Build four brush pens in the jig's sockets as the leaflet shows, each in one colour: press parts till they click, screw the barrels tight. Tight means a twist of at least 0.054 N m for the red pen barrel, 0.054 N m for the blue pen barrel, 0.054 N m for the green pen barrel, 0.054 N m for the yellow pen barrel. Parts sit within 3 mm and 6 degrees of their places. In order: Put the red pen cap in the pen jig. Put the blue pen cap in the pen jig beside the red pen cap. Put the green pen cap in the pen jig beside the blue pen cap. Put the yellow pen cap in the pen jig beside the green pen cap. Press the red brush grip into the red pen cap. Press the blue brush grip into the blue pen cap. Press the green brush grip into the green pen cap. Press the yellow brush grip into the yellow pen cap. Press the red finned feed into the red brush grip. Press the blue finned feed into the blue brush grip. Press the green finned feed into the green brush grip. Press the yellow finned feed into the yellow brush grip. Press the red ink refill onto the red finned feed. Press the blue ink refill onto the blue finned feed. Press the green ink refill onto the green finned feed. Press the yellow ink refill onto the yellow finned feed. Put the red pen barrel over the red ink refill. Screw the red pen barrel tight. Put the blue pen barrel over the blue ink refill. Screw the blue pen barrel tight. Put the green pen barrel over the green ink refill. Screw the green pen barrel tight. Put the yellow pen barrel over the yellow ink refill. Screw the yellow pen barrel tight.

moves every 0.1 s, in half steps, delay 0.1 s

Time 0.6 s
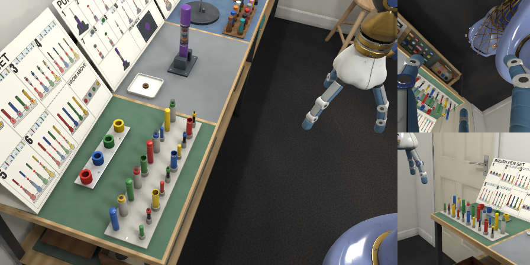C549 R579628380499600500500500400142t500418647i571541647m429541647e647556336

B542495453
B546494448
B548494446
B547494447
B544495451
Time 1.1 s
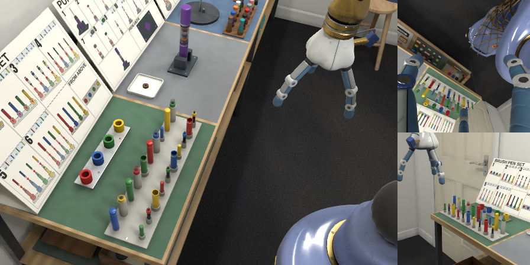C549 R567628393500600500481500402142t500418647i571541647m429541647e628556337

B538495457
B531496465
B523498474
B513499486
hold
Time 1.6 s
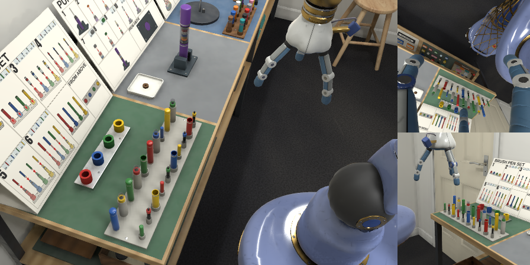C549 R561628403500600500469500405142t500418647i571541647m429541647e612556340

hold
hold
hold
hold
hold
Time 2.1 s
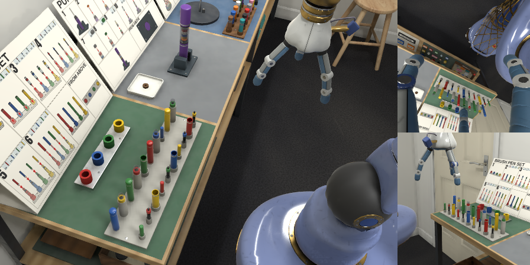C549 R560628404500600500468500405142t500418647i571541647m429541647e611556341

R494502501500498500500t500505500i495497500m505497500
R490504503500496500500t500511500i491495500m509495500
R486504505500494500500t500511500i490494500m510494500
R484506505500494500500t500509499i491495499m509495499
R478508506500494500500t500507500i491495500m509495500
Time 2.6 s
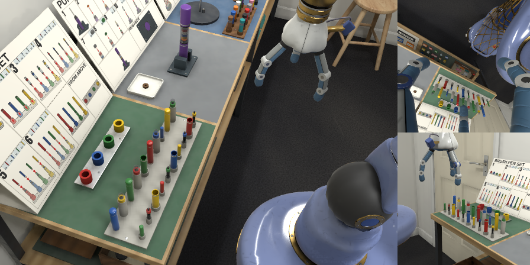C549 R559629404500600500471500404124t500429647i561535647m439535647e610555342

R475510506500492500500t500505500i490495500m510494500
R472512507500492500500t500506500i490494500m510494500
R468514509502492501500t500507500i490494500m510494500
R464516511502492501500t500508500i490494500m510494500
R462518511500492500500t500508500i490494500m510494500
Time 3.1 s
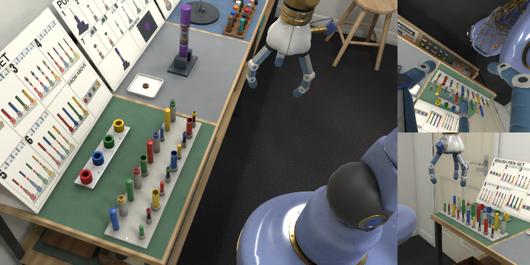C549 R551632406500600500478500402095t500440647i546527647m454526647e603553345

R456520512500490500500t500508500i490494500m510494500
R453522512500490500500t500508500i490494500m511494500
R453524512502490501500t500509500i489494500m511494500e429492505
R452522514502492501500t500511500i489494500m511494500e451498518
R451522516502490501500t500512500i489494500m511494500e488508546
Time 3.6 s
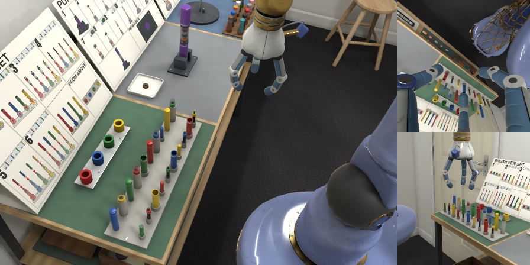C549 R540638409500600500487500401062t500453647i531518647m470518647e586550347

R447526518502490501500t500512500i490494500m506496500e510516570
R445532516502490501500t500512500i495497500m505497500e510522577
R446532515502488501500t500512500i497498500m504498500e501524573
R450530513502488501500t500502500i496498499m504498499e495524564
R453530512502490501500t500508497i487493495m513492495e490524557
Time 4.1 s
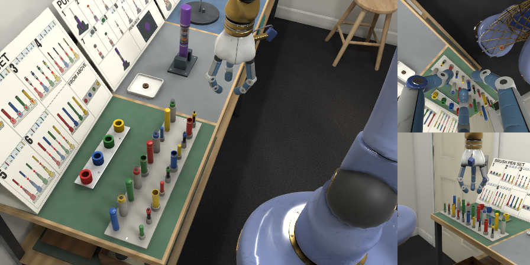C549 R528645413500600500495500400036t500471647i521512647m479512647e586555364

R454530511502490501500t500504500i500499500m501500500e484522551
R458530509502490501500t500506499i496497498m505497498e484522545
R463530510502490501500t500498501i506503502m494503502e483522540
R467528510502490501500t500501500e482522537
R470526507499490502500e483520532
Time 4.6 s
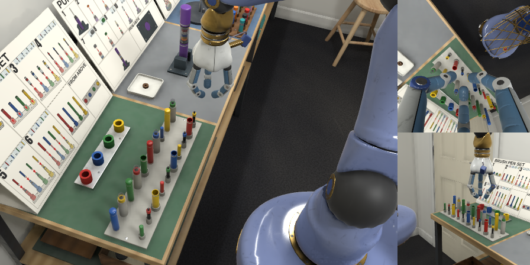C549 R516654417500600500505500400025t500476646i516509645m484509646e582561377

R472528507499490502500
R478528506502490501500
R482526504502492501500
R485524504502492501500t500500501
R488524503500492500500
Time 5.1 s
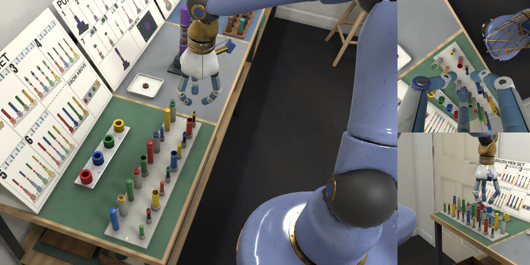C549 R510660418500600500513500401028t500478646i519511646m480511646e578566385

R492524504500492500500
R494522501500494500500
R498520499502494501500
R500516500
R500514500500498500500
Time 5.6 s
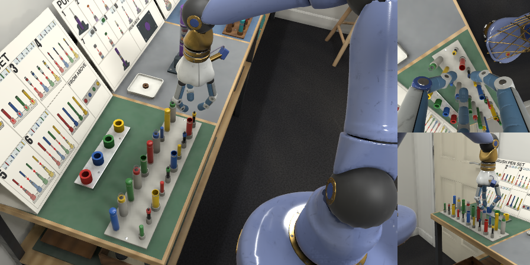C549 R508667419500600500519500402028t500478647i519511646m480511646e576570389

R500512500500498500500
hold
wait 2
R500500500
Rt500501500i499500500m501500500
R499514502
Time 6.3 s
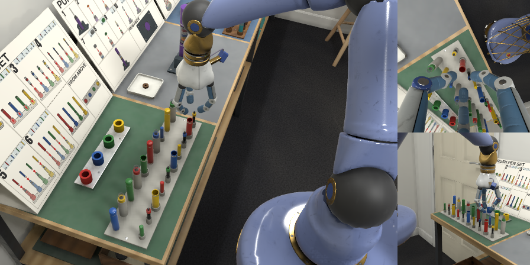C549 R508669419500600500520500402028t500478647i519511646m480511646e576571390

R498532503
R496546502e485516516
R497552500e482518517
R497550500
R500544500
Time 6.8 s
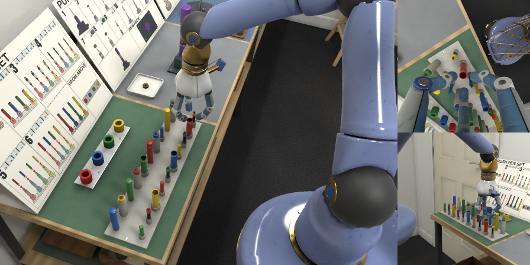C549 R507676419500600500520500402027t500479647i518511646m481511646e573574394

R502528501
R500512500
hold
hold
R500500500t500502500i499499500m501499500
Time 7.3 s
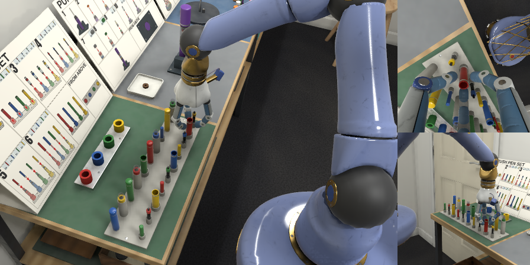C549 R507684419500600500520500402027t500479647i518511646m481511646e572577396

R500502500t500506500i496498500m504498500
hold
Rt500506500i496498500m504498500
Rt500506500i496497500m504497500
R500496500t500506500i496497500m504497500
R500478500t500501500i498499500m502499500
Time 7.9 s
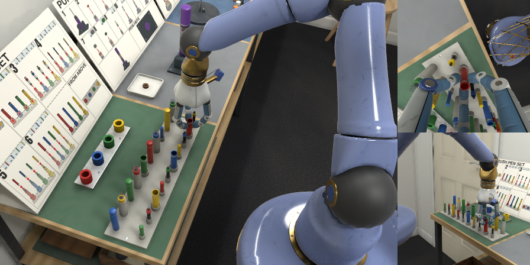C549 R507684419500600500520500402016t500486647i514509647m485509647e572577397

R498454499t500504497i495497497m506497497
R486428492t500508495i489494494m511494494
R469414482t500512493i486492491m514492491e492468467
R444422465t500510495
R423440450
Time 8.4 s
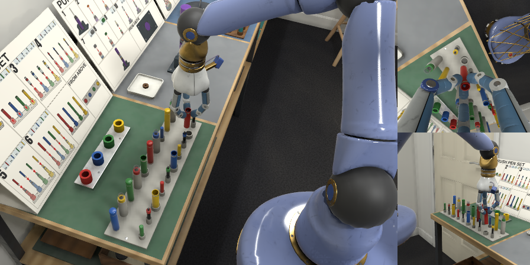C549 R504671418500600501520501402011t500489646i513507646m487507646e573572391

R409462442
R403480440i487494493m513493493
R401496439e422518494
R402506437
R402512437
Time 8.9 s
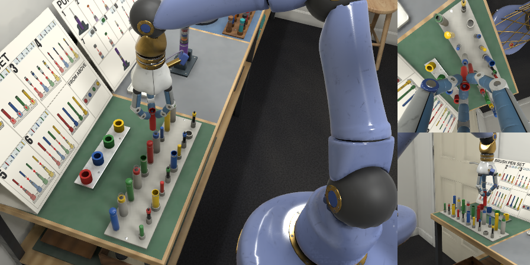C549 R481662403500600500520500402010t500489646i512507646m487507646e557573389

R404520438
R405526439e418550499
R408530439e420558497
R416534445e428564496
R428536453e436558489
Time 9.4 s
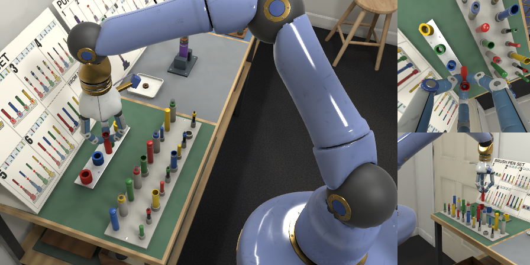C549 R457667387501600500520500402010t500489646i512507646m487507646e535584388

R450534470
R472530484
R489520494
hold
hold
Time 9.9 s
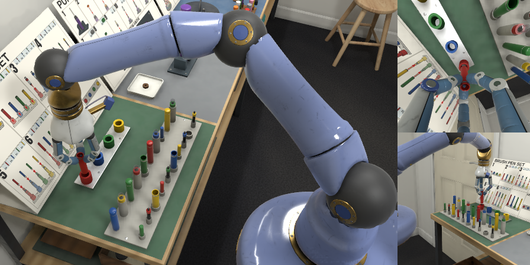C549 R445675380501600500520500402010t500489646i512507646m487507646e524595385

hold
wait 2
R500498500
Ri486495493m514494492
hold
hold
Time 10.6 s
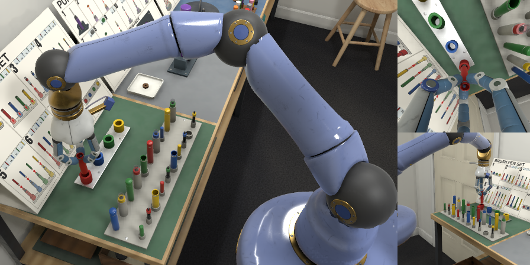C549 R445675380500600500520500402010t500489646i512507646m487507646e524594385

R500502500
R500506500
R501510498
R501510498e500512510
R500510500e500516513
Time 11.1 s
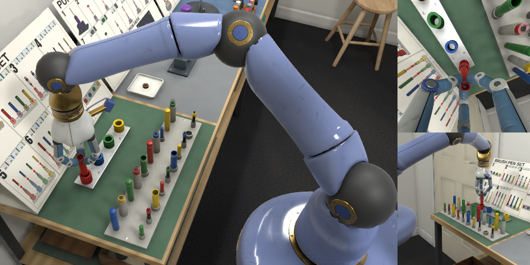C549 R445677379500600500520500402010t500489646i512507646m487508646e524595386

R500512503e500516513
R500516503
R502520501
R502520501
R500516503
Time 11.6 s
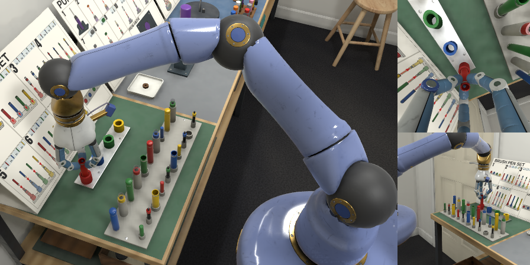C549 R445681380500600500520500402010t500489646i512507646m487508646e524598388

R500512503
R500510500
R500508500
R500508500
R500508500
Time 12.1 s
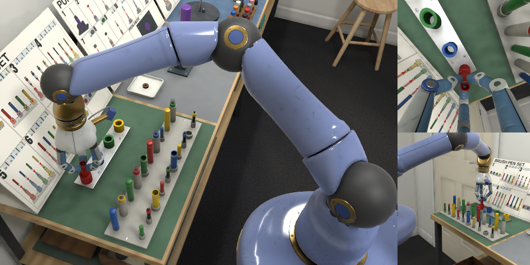C549 R445683380500600500520500402010t500489646i512507646m487508646e523600389

R500510500
R500510500
R500510500
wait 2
R500504500t500504498i493497497m507497497
R500500500t500499500i499500500m501500500
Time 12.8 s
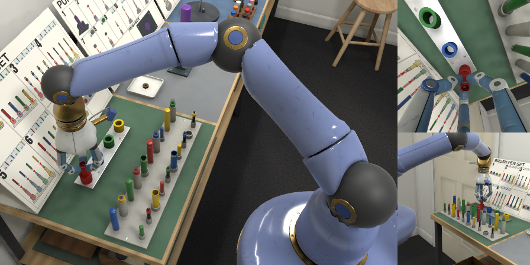C549 R445684380500600500520500402010t500489646i512507646m487508646e523600389

R500498500i501500500m499500500
R500496500t500499500i501501500m499501500
R500492500t500498500i502501500m499501500
R502486501t500497500i502501500m498501500
R506466502t500493500i505503500m495503500
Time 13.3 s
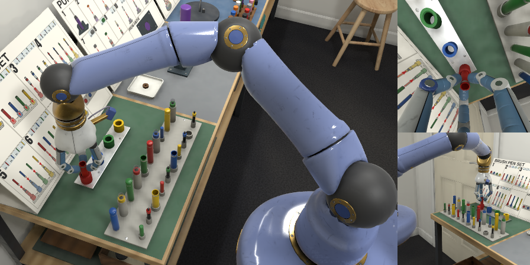C549 R445683380500600500520500402015t500487646i514509646m485509646e523600389

R519448504t500493500i504502500
R552448511
R587460517m499500500
R608476523m501499500e595438523
R612486524
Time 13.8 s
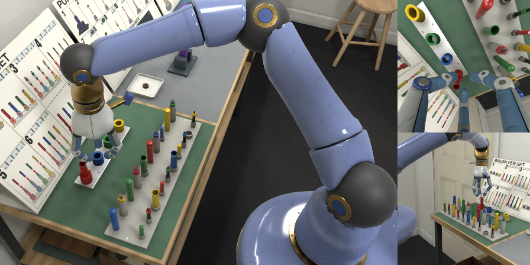C549 R458672383499600501520501402027t500479646i518511646m480511646e534591392

R610494523
R612500524
R612508524
R609516521
R590534517
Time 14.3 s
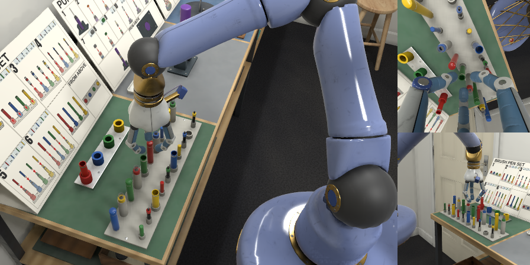C549 R483672388499600501520501402026t500479646i518511646m481511646e559578395

R563548512e535498506
R532552507e507508510
R513544502e492514511
R503526500
R500510500
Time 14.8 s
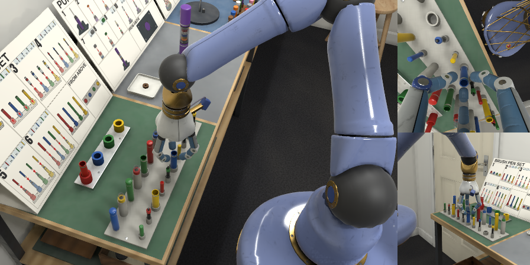C549 R498683391500600500520500402026t500479646i518511646m481511646e568578397

hold
hold
R500500500t500502500i498499500m502499500
R500502500t500504500i496498500m503498500
Rm503498500
R500502500t500504500i496498500m504498500
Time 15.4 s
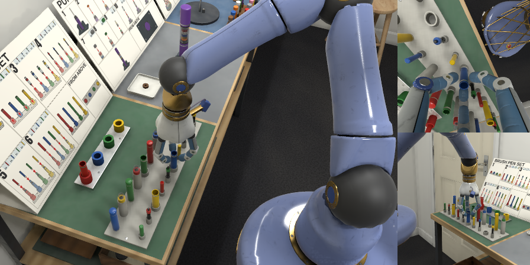C549 R498684391500600500520500402021t500482646i516510646m483509646e567579397

Rt500504500i496497500
R500498500t500504500i496497500m504498500
R500482500t500504500i496497500m504498500
R497462500t500501499i498499498m502499499
R492436501t500505497i493496495m507496496
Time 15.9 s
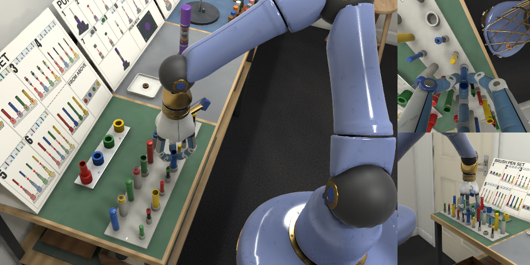C549 R498682391500600500520500402013t500486647i513507647m486508647e567578397

R483418502t500509495i488493492m511493493
R460418503t500510495i487493492m513493492
R436430505i487493494m512493493
R414454505
R402478504
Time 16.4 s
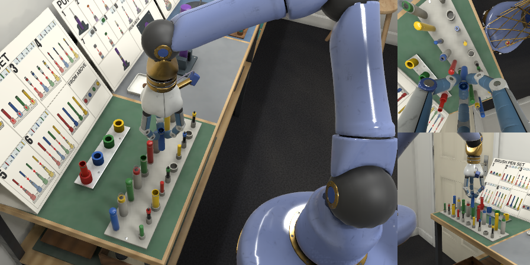C549 R488663392500600500520500402011t500487646i512506646m488507646e567574393

R398500503i487494493
R398514506
R401526506e408548493
R405536504
R418540503
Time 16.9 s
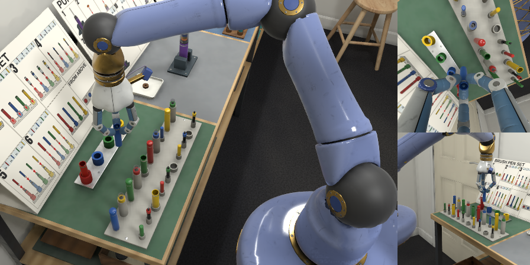C549 R465664393501600499520499402011t500487646i512506646m488507646e544585394

R435542504
R458538503
R476532502
R492520501
hold
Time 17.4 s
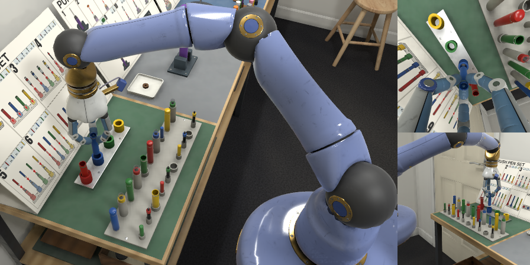C549 R450674394501600500520500402011t500487646i512506646m488507646e530597393

hold
hold
R502502501
R503506500
R503510500
R503512500
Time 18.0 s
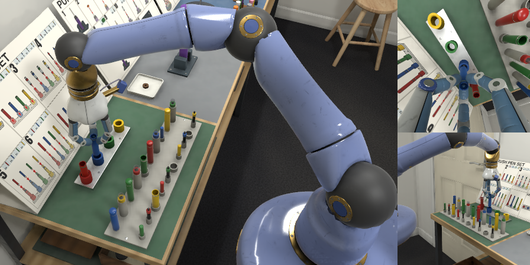C549 R450675394500600500520500402011t500487646i512506646m488507646e530597393

R500512500
R500512500
R500514500
R500518500
R500520500
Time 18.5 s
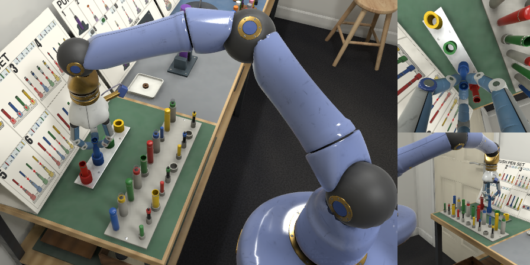C549 R450679394500600500520500402011t500487646i512506646m488507646e530598393

R498518499
R499512502
R499508502
R500508500i486495493m511493494
R501508498
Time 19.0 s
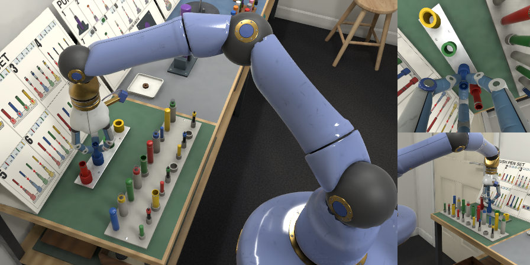C549 R450683394500600500520500402011t500487646i512506646m488507646e529601394

R500508500
R500510500
R500510500
R500512500
hold
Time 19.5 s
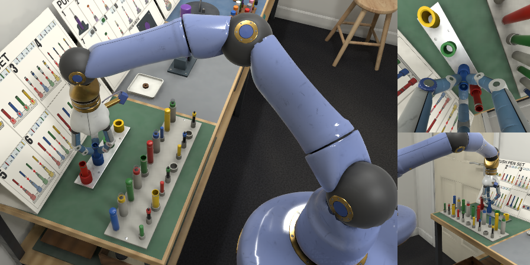C549 R450684394500600500520500402011t500487645i511507646m487507646e529601394

hold
R500506500t500506497i491495495m509495496
R500502500t500502499i497498498m503498498
R500498500t500499500i500501500m499500500
R502496501t500499500i501501500m499501500
R502492501t500498500i501501500m499501500
R500486500t500498500i502501500m498501500
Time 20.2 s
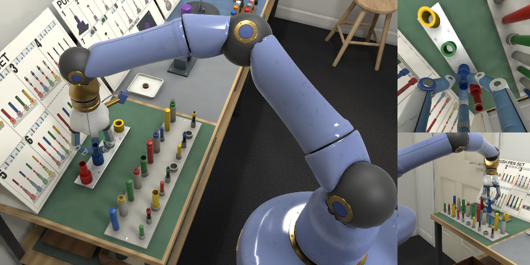C549 R450684394500600500520500402014t500485646i513508646m486508646e529601394

R506464499t500496500i503502500m497502500
R516444495t500497500
R551442488t500497500i503502500e549442502
R587460480i503502500e577430507
R609482474t500498501e591432508
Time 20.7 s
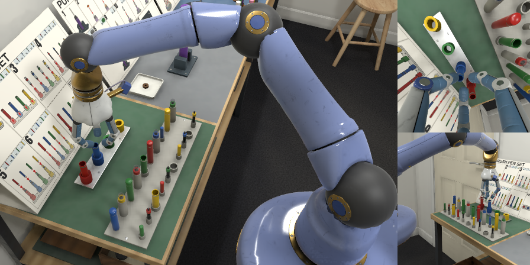C549 R454674393500600500520501402022t500481646i516510646m483510646e534594394

R609504474m499501501
R588530479
R564552485
R533558492
R512548497
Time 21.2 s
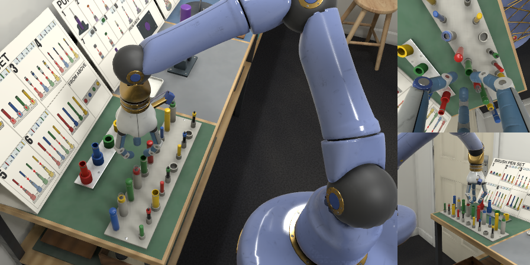C549 R478677387499600501520501402026t500479647i518511646m482511647e552582396

R501528498
hold
hold
hold
R503500500t500505500i497498501m505497500
R503502500
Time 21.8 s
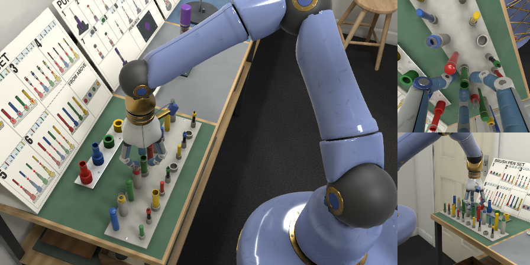C549 R479684387500600500520500402026t500479647i518511646m482511647e551585398

Rt500505500i496497500m505497500
Rt500505500i495497500m505497500
Rt500505500i495497500m505497500
R500498500t500503500i498498500
R500484500t500504497i494496496m506496496
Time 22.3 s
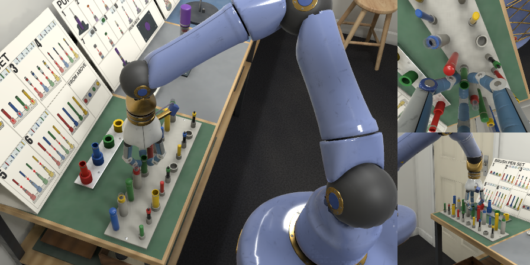C549 R480684387500600500520500402014t500486647i514508647m487507648e552585398

R496466502t500508495i489493493m511493492
R483448512t500511494i485492491m515492490
R467442528m514493492
R448452543m513494493
R434468555e457526500
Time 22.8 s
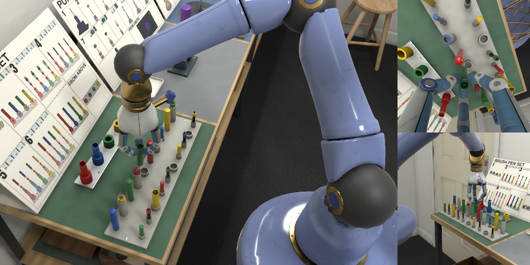C549 R477676388500600500520500402011t500487646i513507647m489506646e552583397

R427484561
R427496561
R438508553
R449516544
R467522528
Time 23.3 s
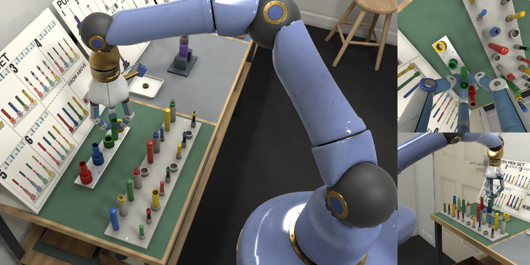C549 R461670403501600499520499402011t500487646i513508647m489506646e539594397

R481524516
R494516505
R500506503
hold
R500500500i486491491m514495493
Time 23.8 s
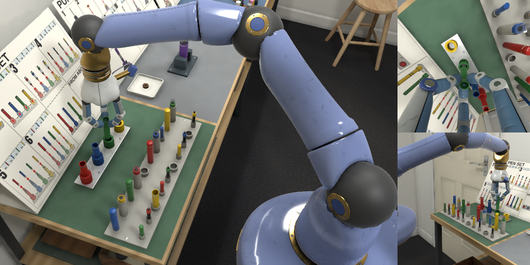C549 R455675408500600500520500402011t500487646i513508647m489506646e534599397

hold
R500502500
R502506501
R502510501
R502512501
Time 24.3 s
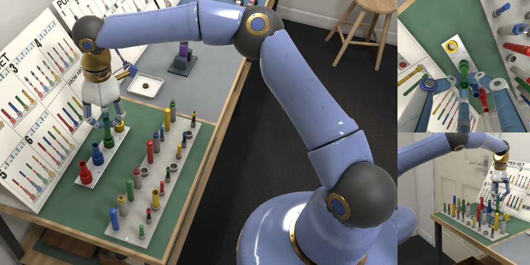C549 R455676408500600500520500402011t500487646i513507646m489506646e534599397

R500512500
R500512500
R498514499
R498518499
R498518499
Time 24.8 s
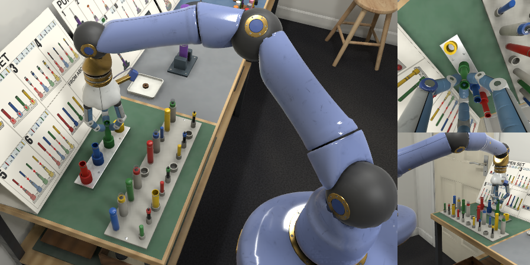C549 R455679408500600500520500402011t500487646i513507646m489506646e534601398

R498518499
R500514500
R500510500
R500506500
R500506500
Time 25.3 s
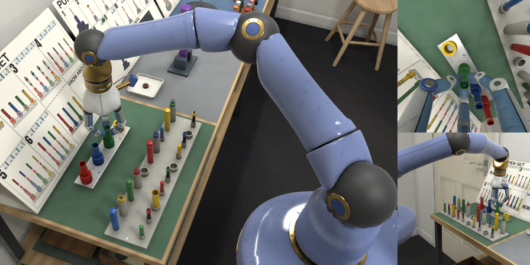C549 R454683408500600500520500402011t500487646i513507646m489506646e533603398

R500508500
R500510500
R500512500
hold
hold
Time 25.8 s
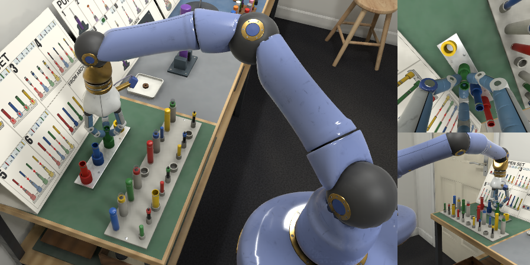C549 R454684408500600500520500402011t500487646i513507646m489506646e533603398

R502506501t500507497i489494495m510496495
R502502501t500502499i496498499m503499499
R500498500t500499500i501500500m499500500
R500496500t500499500i501500500m499500500
R500494500t500498500i501501500m499501500
R503486500i502501499m499501499
R505464494t500495499i505503499m495503499
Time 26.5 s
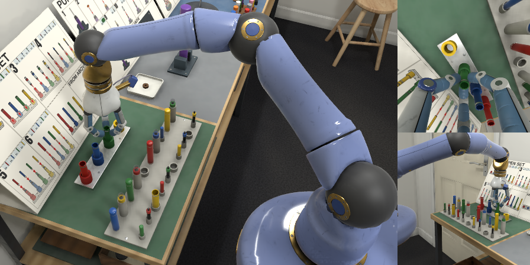C549 R454683408500600500520500402015t500485646i515508647m487507647e533603398

R513446482t500495500i504503500m495503500
R535448454i502502501e536440489
R556462425t500498501
R567476410
R569486407
